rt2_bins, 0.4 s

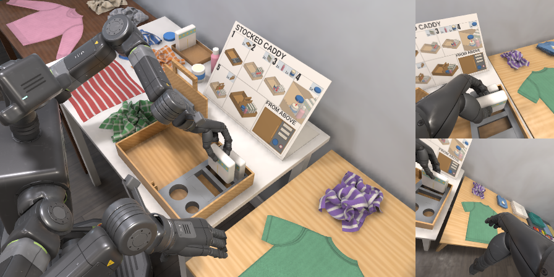R 359 -403 1076, 0 0 -100, 100 0 0, 96, tips 15 -12 123, 21 106 124, 4 106 125, -13 107 122, -28 104 102. L 534 -115 981, 12 -46 -88, -93 -37 6, 23, tips 14 -28 124, 24 -66 126, 6 -67 125, -10 -43 56, -22 -42 51. Base. Camera 281 -717 1805, 22 62 -76, 94 -33 1

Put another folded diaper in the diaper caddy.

0 128 128 128 128 128 128 0 128 128 128 128 128 128 128 128 128 128 128 128 128 128 128 128 128 114 128 129 129 232 129 128 128 129 129 128 128 128 128 128 128 128 128 128 128 128 128 128
